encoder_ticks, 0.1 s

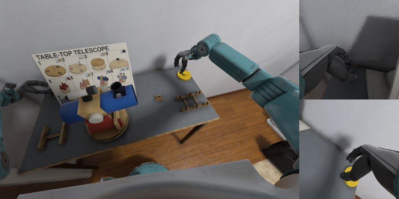R joints 69 39 -55 78 54 -61 26, 661 -251 116, -2 10 -99, 99 14 0, 47, tips 15 16 124, 23 78 125, 7 78 125. L joints 41 38 10 53 65 -49 10, 639 526 74, 43 -56 -71, -79 -61 0, 53, tips 15 -13 124, 24 -80 125, 6 -81 125. Torso joints 230. Base. Camera 171 -9 549, 55 -7 -83, -13 -99 0
2836,2496,1421,2936,2661,1354,2339,47,15,16,124,23,78,125,7,78,125,2509,2485,2163,2648,2783,1486,2167,53,15,-13,124,24,-80,125,6,-81,125,230,0,0,2048

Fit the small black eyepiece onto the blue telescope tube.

2849,2467,1419,2781,2676,1420,2212,47,15,16,124,23,78,125,7,78,125,2509,2485,2163,2647,2783,1485,2166,53,15,-13,124,24,-81,125,6,-81,125,230,0,0,2048
